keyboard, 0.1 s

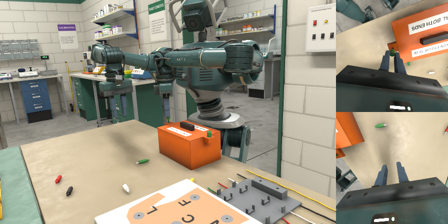R -196 213 912, 0 100 1, -83 1 -56, 26. L -20 239 966, 0 100 -2, 7 -2 -100, 14. Base. Camera 383, -2 24 97, 100 7 0

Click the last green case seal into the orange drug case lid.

L> f2 x14
